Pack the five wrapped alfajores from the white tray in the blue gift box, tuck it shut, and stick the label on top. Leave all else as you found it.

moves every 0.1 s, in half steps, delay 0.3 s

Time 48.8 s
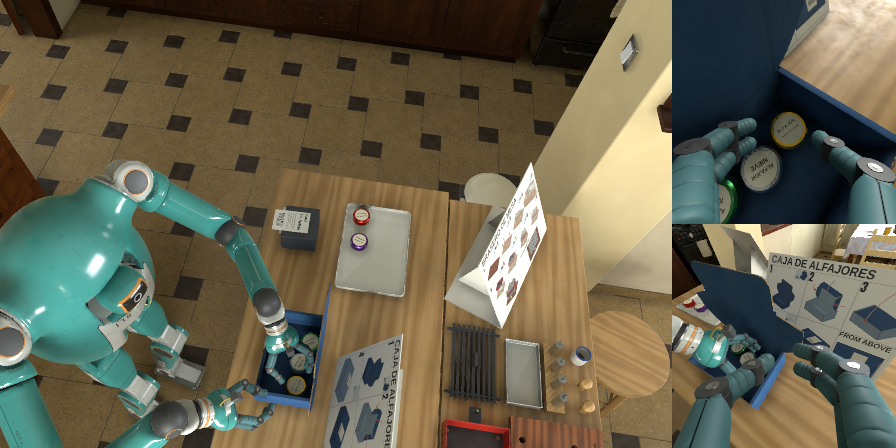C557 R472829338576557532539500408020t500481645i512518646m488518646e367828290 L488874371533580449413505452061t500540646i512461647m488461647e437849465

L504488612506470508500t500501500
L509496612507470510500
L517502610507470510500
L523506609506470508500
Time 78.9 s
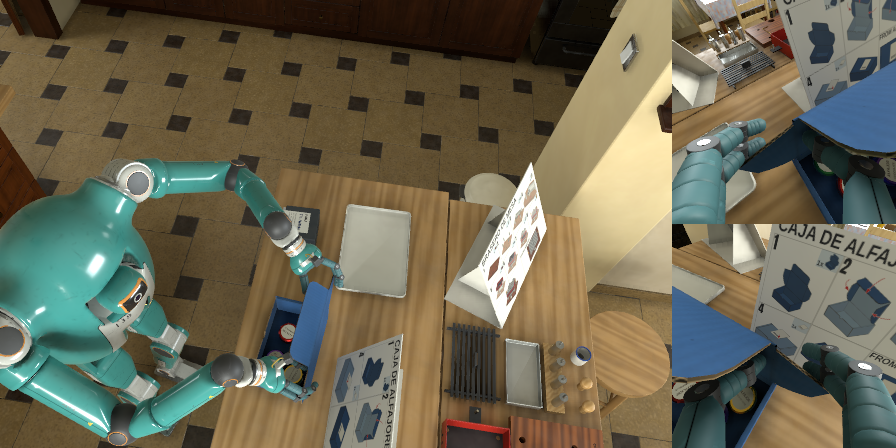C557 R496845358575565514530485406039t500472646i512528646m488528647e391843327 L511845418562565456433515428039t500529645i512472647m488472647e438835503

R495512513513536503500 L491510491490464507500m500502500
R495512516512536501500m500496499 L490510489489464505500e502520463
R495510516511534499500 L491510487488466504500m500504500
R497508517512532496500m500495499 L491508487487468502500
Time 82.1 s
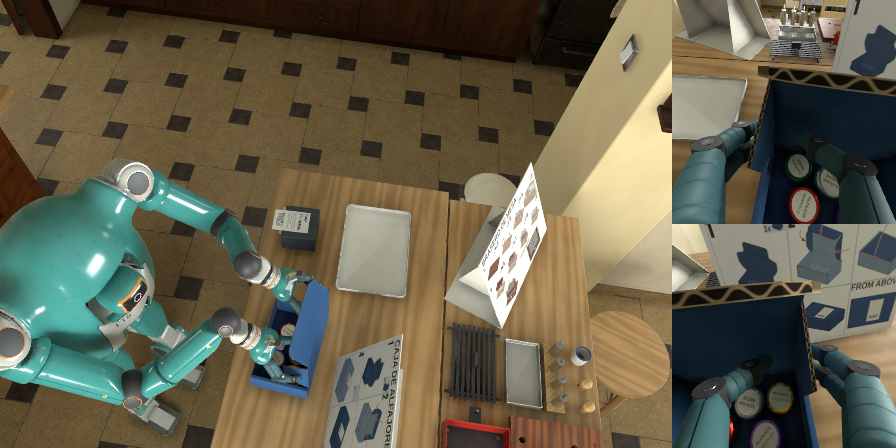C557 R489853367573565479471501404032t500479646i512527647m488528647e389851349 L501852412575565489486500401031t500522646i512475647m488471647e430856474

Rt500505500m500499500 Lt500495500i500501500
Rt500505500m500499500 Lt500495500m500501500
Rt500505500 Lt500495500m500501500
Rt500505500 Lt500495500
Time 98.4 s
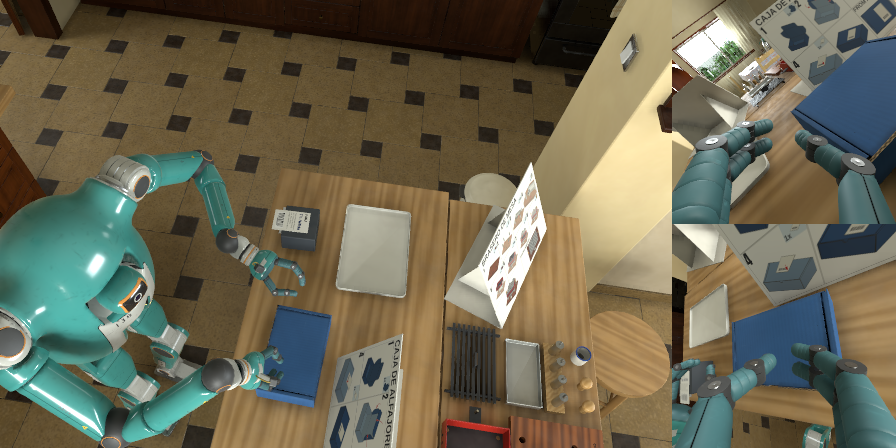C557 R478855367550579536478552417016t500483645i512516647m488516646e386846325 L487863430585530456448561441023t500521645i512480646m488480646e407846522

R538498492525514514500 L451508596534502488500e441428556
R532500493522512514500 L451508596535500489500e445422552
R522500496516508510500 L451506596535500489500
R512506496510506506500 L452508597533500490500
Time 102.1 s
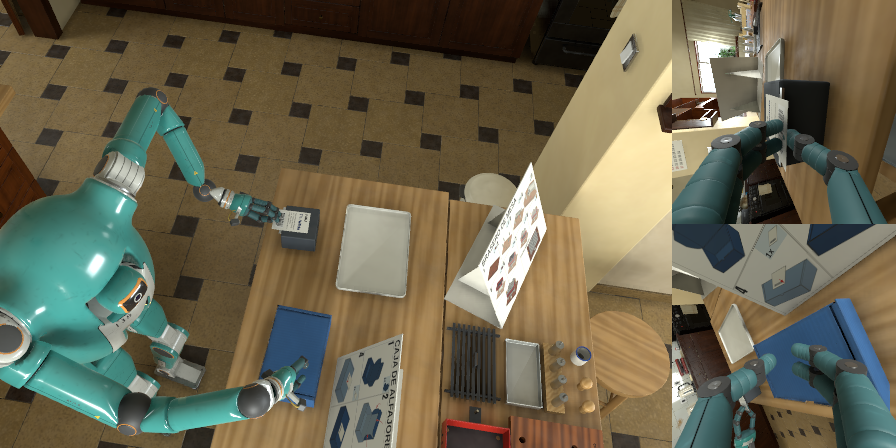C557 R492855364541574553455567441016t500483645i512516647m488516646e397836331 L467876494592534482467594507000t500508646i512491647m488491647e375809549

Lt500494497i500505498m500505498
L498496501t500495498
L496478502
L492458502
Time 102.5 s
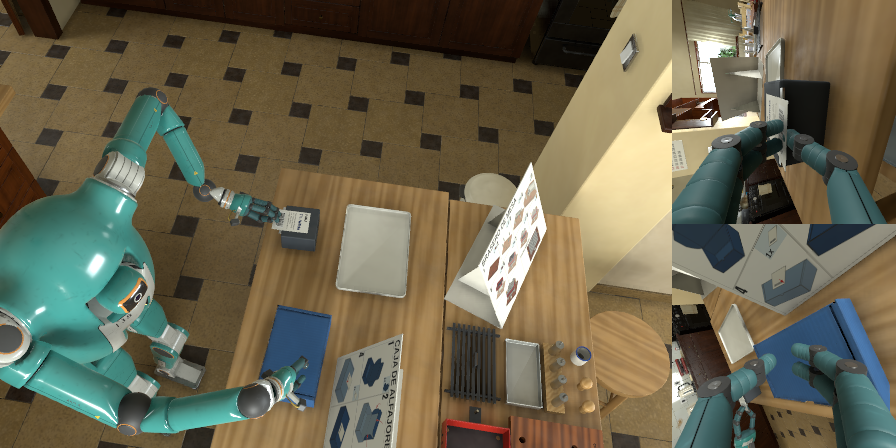C557 R492855364541574553455567441016t500483645i512516647m488516646e397836331 L467876494592534482467594507000t500507645i512492647m488492647e375809549

L487442502e504436507
L490434498e508424507
L502434490
L516442479500500500500e515460499
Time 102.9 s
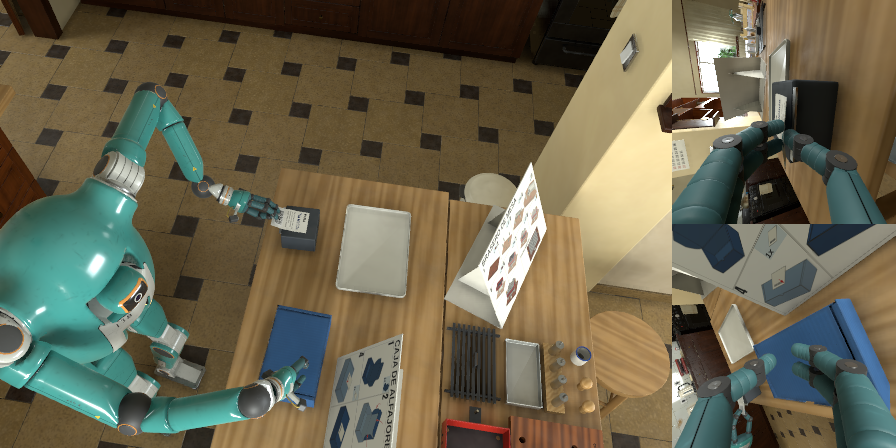C557 R492855364541574553455567441016t500483645i512516647m488516646e397836331 L467871494592534482466594507000t500507645i512493647m488493647e375804549

L542462459499502503500e548490494
L565486441e594508487
L571496436501502502500e607514481
L563498442e581530480
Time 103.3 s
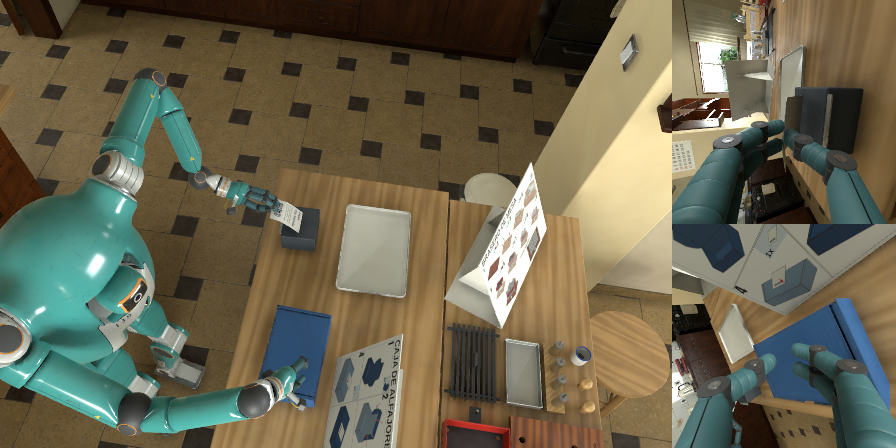C557 R492855364541574553455567441016t500483645i512516647m488516646e397836331 L468857491592535482466594507000t500507645i512493647m488493647e378791550

L554496438502500504500e555564484
L545496424e539598480
L538496410499502503500e543612470
L526496400500504504500e556604455
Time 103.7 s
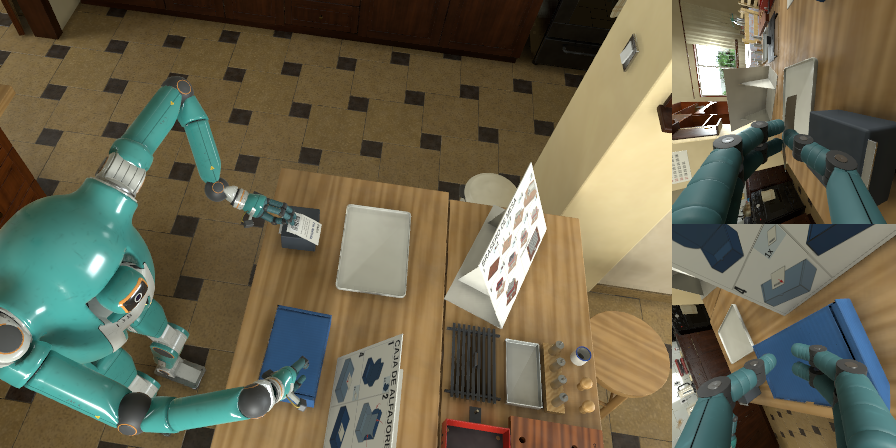C557 R492855364541574553454567441016t500483645i512516647m488516646e397836331 L482855478591536481465593507000t500507645i512493647m488493647e396795546

L515498395502504504500e564592444
L502494392502504504500e565586432
L491492391e560582423
L484498392500502504500e558578413
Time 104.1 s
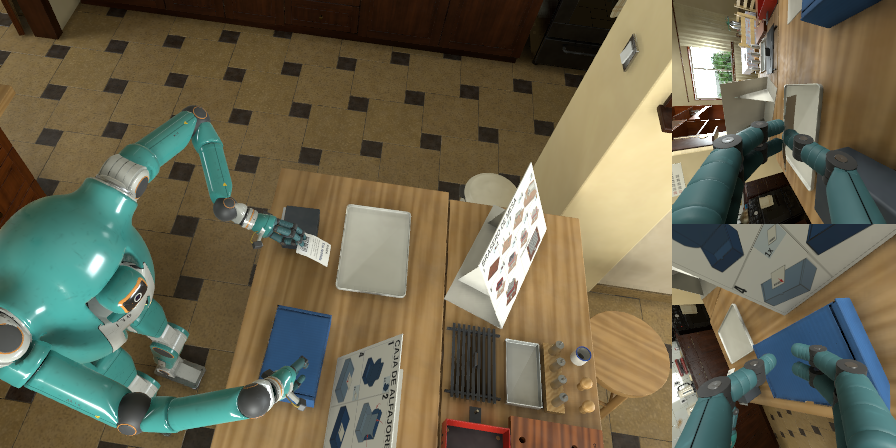C557 R492856365541574553454567441016t500483645i512516647m488516646e397836331 L489855459590539480462592508000t500507645i512493647m488493647e406817540

L483494393499504503500e553570405
L483498394500504504500e549564400
L484496396500502504500e545556393
L483494394e541546388
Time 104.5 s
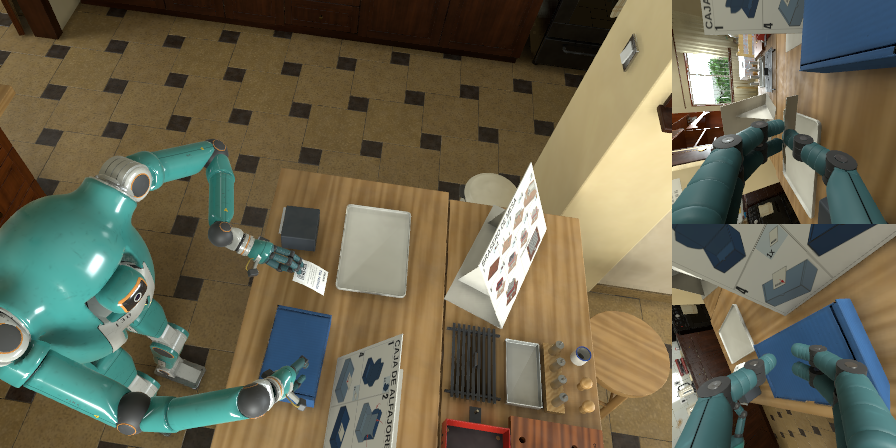C557 R492855364541574553455567441016t500483645i512516647m488516646e397835331 L487854435589541479460591509000t500507645i512493647m488493647e420835523

L483496394502502504500e535536387
L483498394500502504500e529526387
L484498396500502504500e524518390
L483498399e517512395
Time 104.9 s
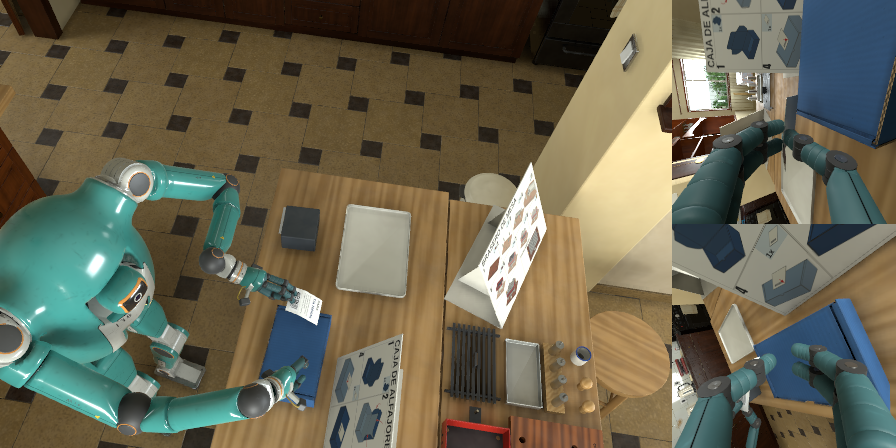C557 R492855364541574553455567441016t500483645i512516647m488516646e397836331 L484854415587543478458590510000t500507645i512493647m488493647e429847500

L484506410499502503500e508508409
L488522435499502503500
L492538462
L496550482
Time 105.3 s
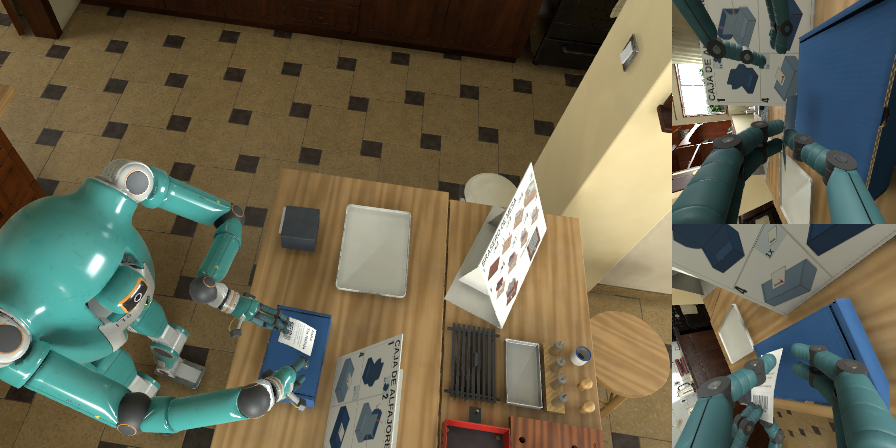C557 R492855364541574553455567441016t500483645i512516647m488516646e397836331 L480853392586546477456589511000t500507645i512493647m488493647e435851476

L497554495
L498544501
L498530501
L498516501
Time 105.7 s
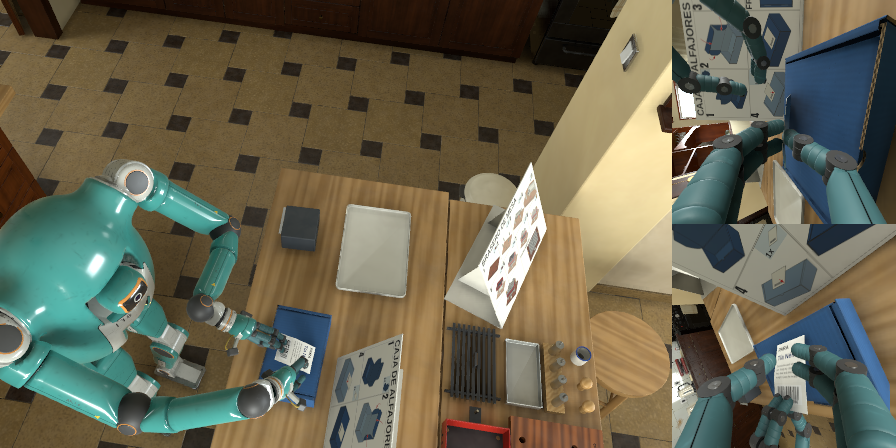C557 R492855364541574553455567441016t500483645i512516647m488516646e397836331 L478862382585546476455589511000t500507645i512493647m488493647e433854468

L500508500
hold
hold
R506506517
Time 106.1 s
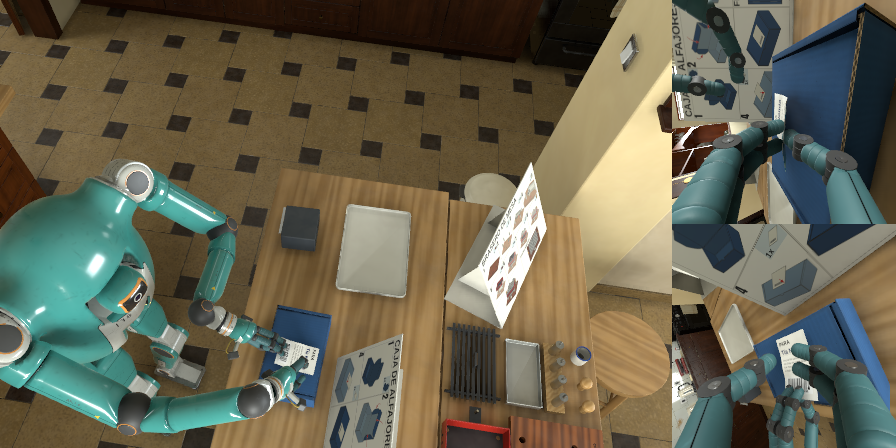C557 R492855364541574553455567441016t500483645i512516647m488516646e397836331 L478868382585546476455589511000t500507645i512493647m488493647e430856469

R512514539
R519520562
R525526573500502500500
R523528569
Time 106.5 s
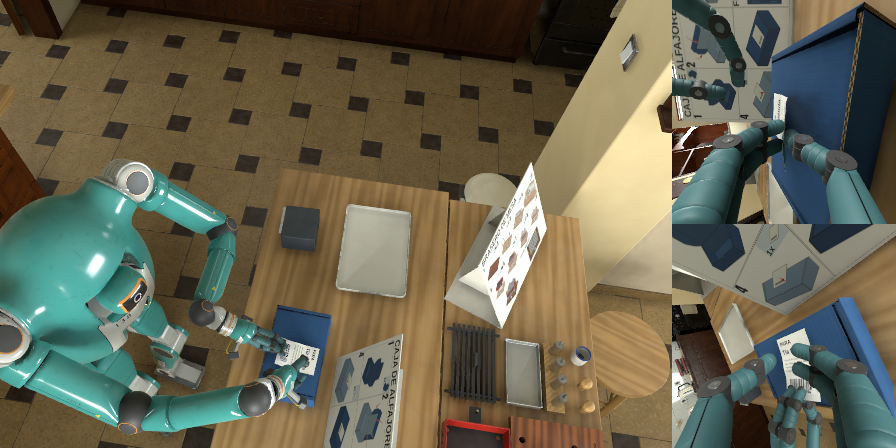C557 R493856367541574553455567441016t500483645i512516647m488516646e398836332 L478868382585546476455589511000t500507645i512493647m488493647e430856470

R517528556
R511530535
R505534520
R504532507
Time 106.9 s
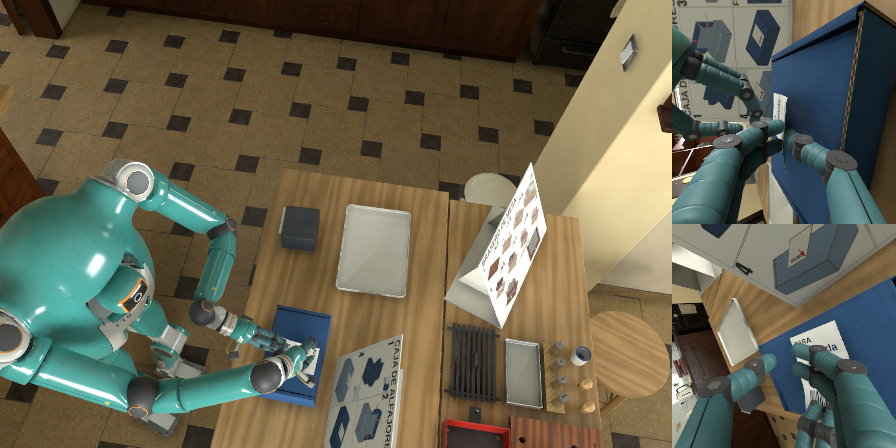C557 R497861381541574553454567442016t500483645i512516647m488516646e401835341 L478868382585547476455589511000t500507645i512493647m488493647e430856470

R501530502 Lt500494498m500503499
R500518500
hold
hold
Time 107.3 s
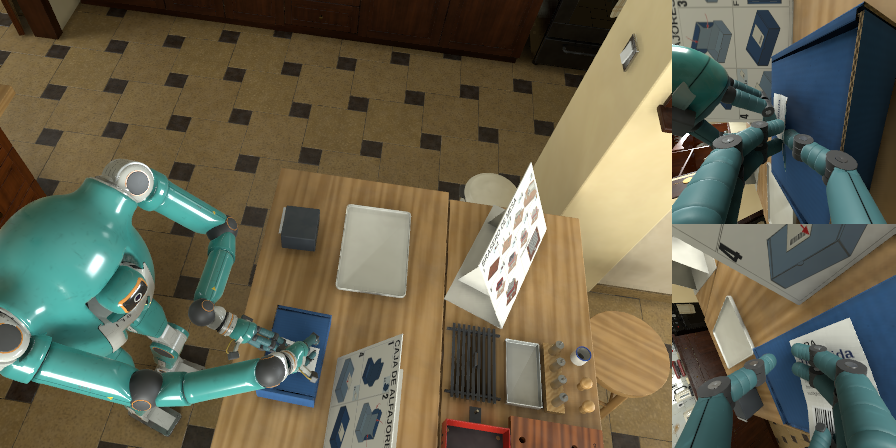C557 R499868385542574553454567442016t500483645i512516647m488516646e401835345 L478868382585547476455589511000t500507645i512493647m488493647e430856470

hold
R500504500
R500508500
R498512501
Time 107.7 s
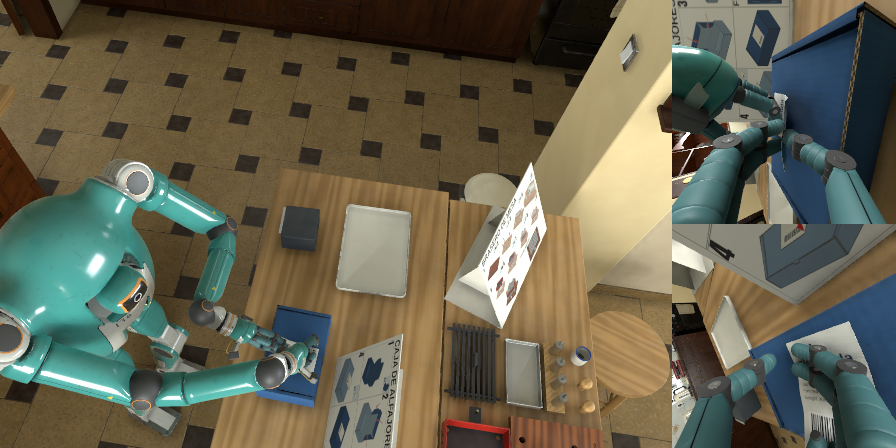C557 R499869385542574553454567442016t500483645i512516647m488516646e401836345 L478868382585547476455589511000t500506646i512493647m488492647e430856470

R498514501m500502501
R499516503
R501516502i500502501m500504502
R501518502i500503501m500506502 L500500500
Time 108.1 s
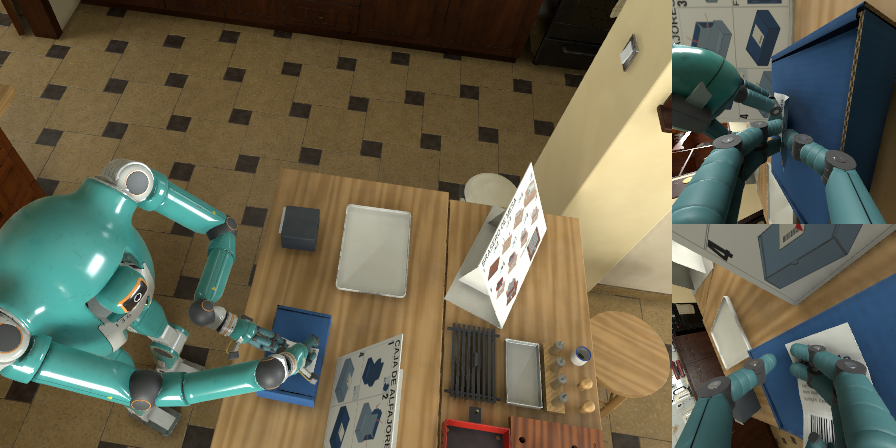C557 R499870385542574553454567442014t500483645i512515646m488514646e401836345 L478868382585547476455589511000t500506646i512493647m488492647e430856470

Ri500504501m500507502
R499518503i500506501m500508502
Ri500506502m500509502
Ri500507502
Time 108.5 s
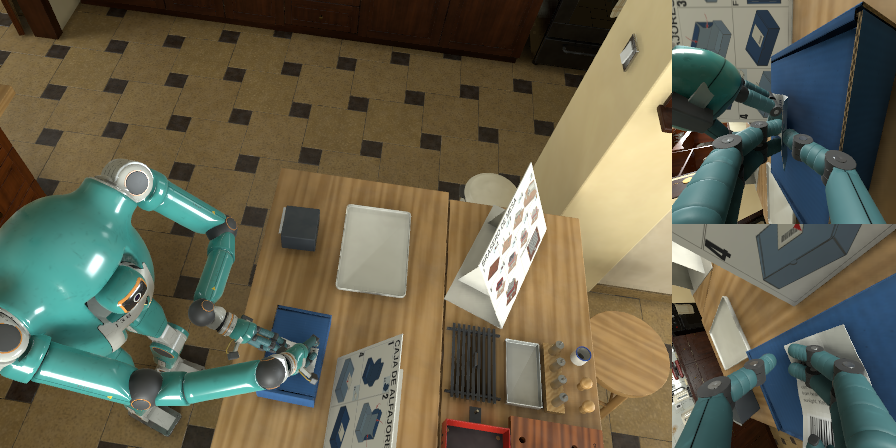C557 R499871385542574552454567442012t500483645i512512646m488512646e401835345 L478868382585547476455588511000t500506646i512492647m488493647e430856470

Ri500508502m500510502
Ri500508502m500511503
Ri500508503m500511503 Lt500497498i500502499m500502499
Ri500509503m500511503 L500496500t500499500i500501500m500501500
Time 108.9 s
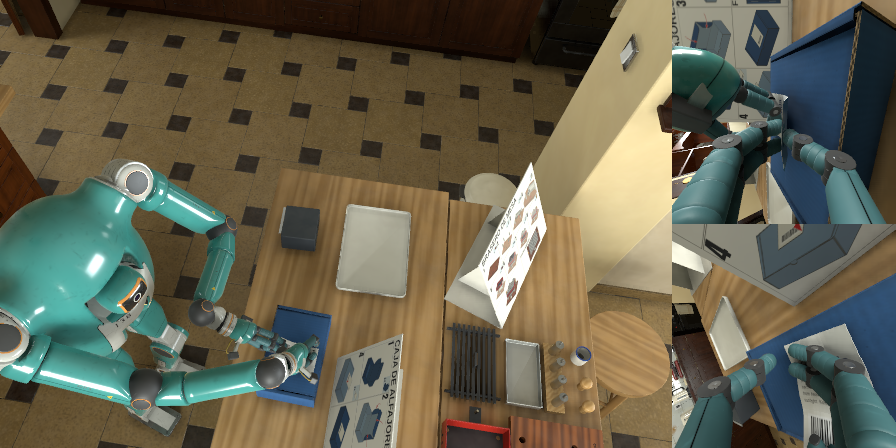C557 R499871385542574552454567441013t500483645i512513646m488512646e401835345 L478868382585547476455588511000t500506646i512492647m488493647e430856470

R498520501m500511502 Lt500502500i500498500m500498500
Rm500511502 L500494500t500503500i500497500m500497500
Ri500509502m500512502 Lt500504500i500496500m500495500
L498496501t500508499i500492500m500492500
Ri500509502 L496496502t500508499i500494500
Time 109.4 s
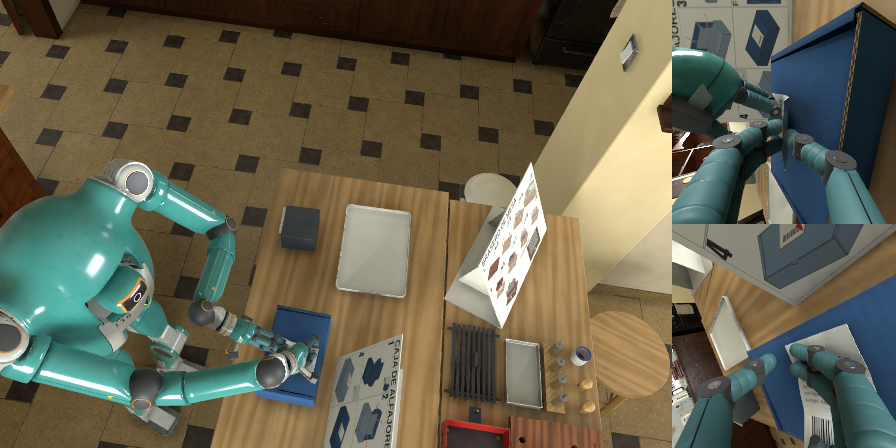C557 R499870385542574552454567441014t500483645i512514646m488514647e401835345 L478868382585547476455588511000t500508646i512492647m488492647e430856470

Rm500512502 L496494500t500506498m500496500
Ri500509502 L494494501
L490494503
L487492502t500496498e505496502
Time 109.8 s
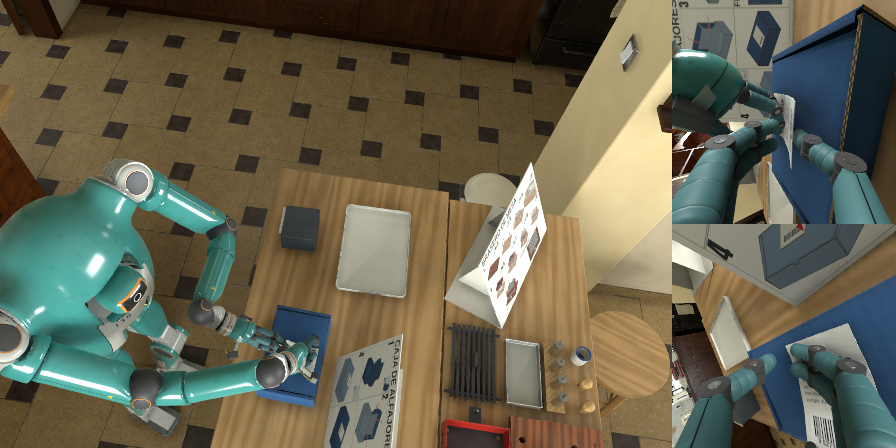C557 R499870385542574552454567441015t500483645i512515646m488515646e401835346 L477867382585546476455589511016t500518647i512485647m488485647e430856470

R497520499i500509503m500512503 L486492503t500495497
L485492501t500494497
L483492502t500493497
L485492501t500492497
